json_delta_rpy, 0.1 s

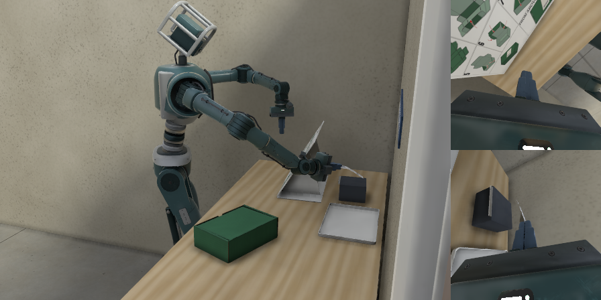R 653 -331 170, 88 44 -16, 20 -2 98, 0. L 496 45 230, 1 -9 -100, -100 -2 -1, 0. Base. Camera 29 -2048 768, 9 95 -28, 100 -9 -1

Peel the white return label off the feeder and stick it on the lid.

{"base": {"forward": -0.8, "left": -5.4, "turn_left": -0.7}}
